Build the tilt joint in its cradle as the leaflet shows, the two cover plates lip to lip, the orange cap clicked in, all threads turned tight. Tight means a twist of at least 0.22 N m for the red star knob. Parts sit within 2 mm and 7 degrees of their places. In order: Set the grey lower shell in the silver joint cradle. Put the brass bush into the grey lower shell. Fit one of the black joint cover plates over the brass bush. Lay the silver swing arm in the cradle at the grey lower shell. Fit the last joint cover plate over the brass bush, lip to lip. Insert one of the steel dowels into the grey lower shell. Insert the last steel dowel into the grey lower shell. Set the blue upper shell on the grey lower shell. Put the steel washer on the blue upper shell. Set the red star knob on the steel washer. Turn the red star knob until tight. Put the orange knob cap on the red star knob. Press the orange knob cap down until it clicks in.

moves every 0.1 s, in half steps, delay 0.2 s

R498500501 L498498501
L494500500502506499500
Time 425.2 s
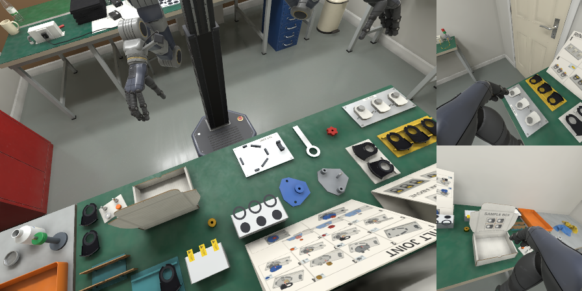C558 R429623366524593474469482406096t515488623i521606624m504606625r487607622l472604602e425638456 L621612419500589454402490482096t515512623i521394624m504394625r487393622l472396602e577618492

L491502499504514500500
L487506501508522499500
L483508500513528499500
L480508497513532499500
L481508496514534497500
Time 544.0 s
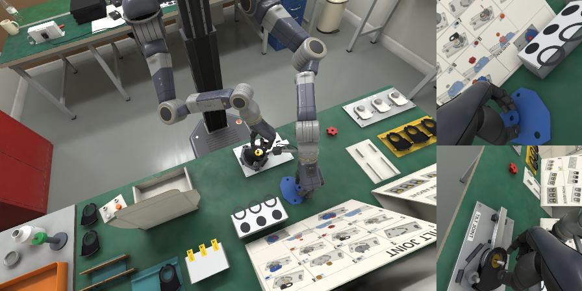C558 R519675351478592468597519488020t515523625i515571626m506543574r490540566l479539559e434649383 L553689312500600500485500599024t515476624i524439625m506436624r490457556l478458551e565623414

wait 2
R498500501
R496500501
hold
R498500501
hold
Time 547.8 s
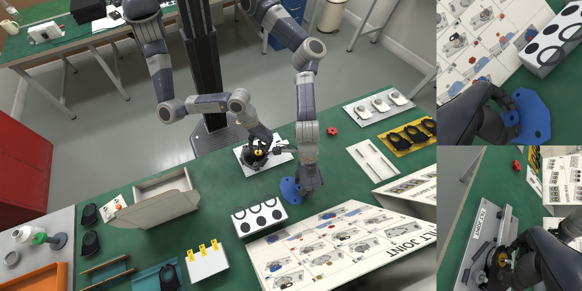C558 R517680351479592468598518488020t515522625i515572626m506543574r490540566l479539559e432652385 L553689312499600500485500599024t515477624i524439626m506436624r490457556l478458551e565623414

hold
R496504501
hold
Ri500500501
hold
Ri500501501
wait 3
R501500502t500493499i501509500
R504496500t500492499i501511500
R506496498i501511500
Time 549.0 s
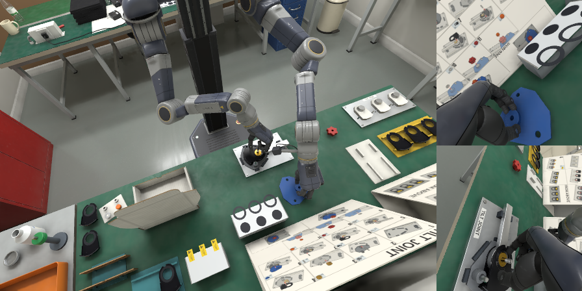C558 R517680351479592468598518487020t515522625i515571625m506543574r490540566l479539559e432652385 L553689312499600500485500599024t515477624i524439626m506436624r490457556l478458551e565623414

R504496494t500497500i500507500
R503496492i499500500
R504498494i499497500
R503498497
Ri500498500
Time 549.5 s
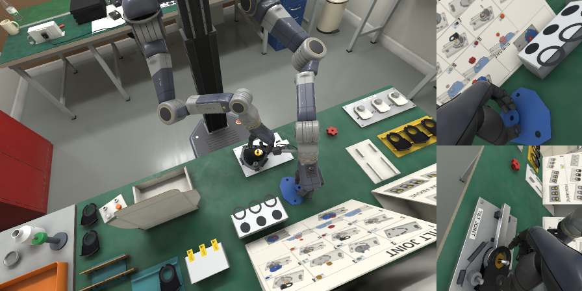C558 R518680349478592468597519487034t515514624i515582625m506543574r490540566l479539559e433651384 L553689312499600500485500599024t515477624i524439626m506436624r490457556l478458551e565623414

hold
hold
R495494498
R493490494502500499500
R491492488
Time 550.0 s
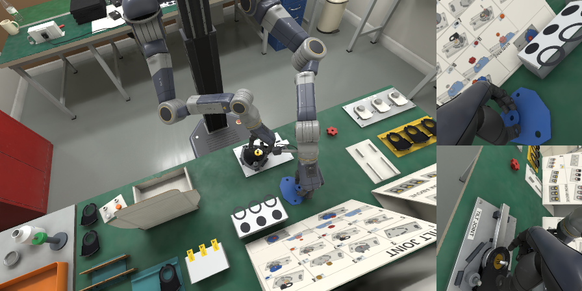C558 R519679349478592468597519487032t515514624i515580625m506543574r490540566l479539559e434650384 L553689312499600500485500599024t515477624i524439626m506436624r490457556l478458551e565623414

R488498485
R492504490
R497510497
R498510501
R499508503
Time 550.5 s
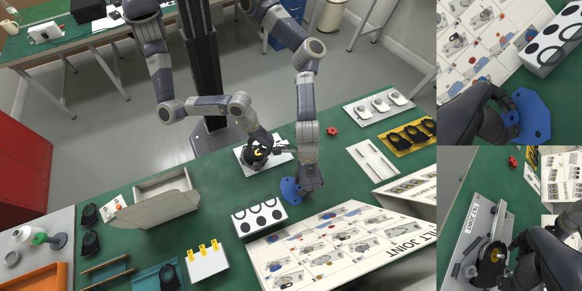C558 R517679346478593469597519488032t515514624i515580625m506543574r490540566l479539559e433650383 L553689312500600500485500599024t515477624i524439626m506436624r490457556l478458551e565623414

R497504503
R496502506
R496500506
R496500506 Lt502477493i497513495
R496500506
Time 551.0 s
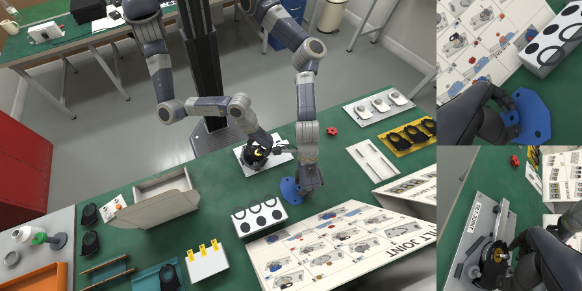C558 R517681346478593469597519488032t515514624i515580625m506543574r490540566l479539559e432651384 L553689312499600500485500599024t515477624i524439626m506436624r490457556l478458551e565623414

hold
hold
R499498503
Ri500499500
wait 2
R500490500
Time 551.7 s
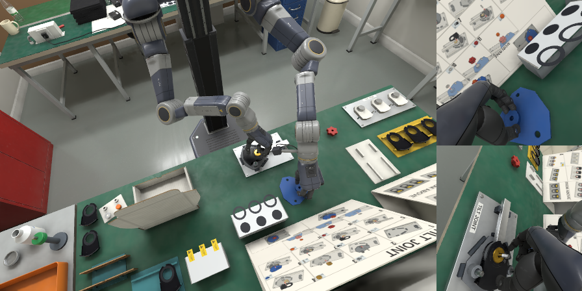C558 R516681347478593469597519488032t515514624i515580625m506543574r490540566l479539559e431651385 L553689312499600500485500599024t515476624i523439625m506436624r490457556l478458551e565623414

R502478499
R502460499
R493448498500502500500e504478477
R460454485499514498500
R425468473499524498500
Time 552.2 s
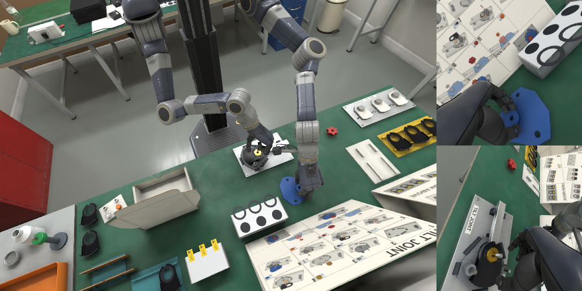C558 R516674347478593469597519487032t515514624i515579625m506543574r490540566l479539559e433650383 L553689312499600500485500599024t515476624i523439625m506436624r490457556l478458551e565623414

R404484466499530498500
R397494464499534496500
R396500463499534496500
R398500462497534499500 L499496503
R398500462497534499500e459514526 L499476503
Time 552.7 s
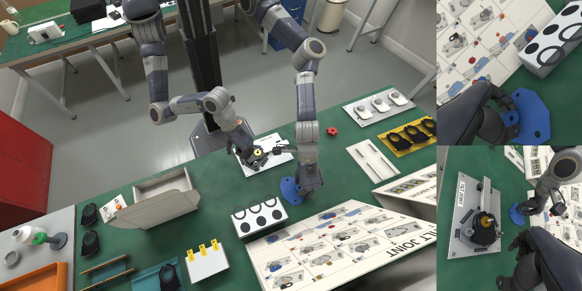C558 R494669339474593474592515463032t515514624i515579625m506543574r490540566l479539559e423653385 L553689312499600500485500599024t515476624i523439625m506436624r490457556l478458551e565623414

R398498464497534499500e461512526 L501452502t501485497i499509497m500504499
R397498464497534499500e469512525 L500430500
R397498464497534499500e473512525 L495418504t502483496i499510497m500505498
R398500464497534499500e476508522 L484422519500498500500t503481495i498511496m500507497
R398500464497534499500e477504517 L467436536500496500500t503479494i498512496m499508497
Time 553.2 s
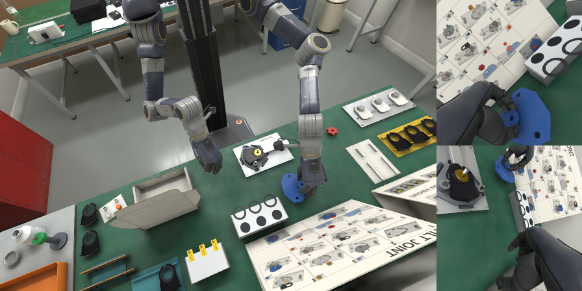C558 R466669328469593482575513436032t515514624i515579625m506543574r490540566l479539559e412657394 L553679312500600500485500599025t514477624i524438625m506436624r490457556l478458551e568619415

R397498464497534499500 L450460555500494500500t503478494
R396498463496534500500 L438480567500490500500
R398498462496532500500 L431492573500490500500i497513496m500508497e512508515
R398498464496532500500 L430498574500490500500e509506512
R398498464496534500500 L430502576503490501500e500510504
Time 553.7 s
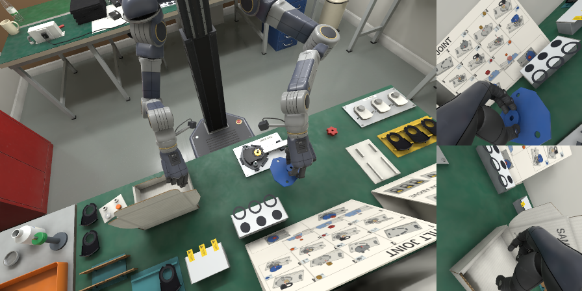C558 R440669319466593489554510416032t515514624i515579625m506543574r490540566l479539559e406659399 L542667323500600499480501598024t515476624i524438625m506436624r490457556l478458551e575615419

R398498464496534500500 L430502576503490501500e494514500
R397500464496534500500 L433506572502490499500e490516495
R398498462496534500500 L439512564502490499500e483516489
R398498462496534500500 L456522547e485518493
R398498464494534502500 L474526527501496502500e489518498
